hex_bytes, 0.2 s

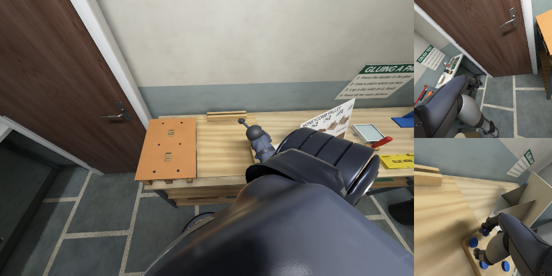R 286 671 423, 0 100 0, 84 0 55, 37, tips 15 20 124, 24 72 125, 6 73 126, -10 40 66, -21 39 59. L -533 468 -66, 0 100 0, 61 0 -79, 96, tips 15 12 123, 21 -106 124, 4 -106 125, -13 -107 122, -28 -104 102. Base. Head -38 55. Camera 766, 0 82 57, 100 0 0

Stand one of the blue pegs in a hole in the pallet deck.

7FF8008058008008009CA800800800800800800800800800800800800800800800800800800800800800000800800800800800800800800800800800800800800800800800800800800
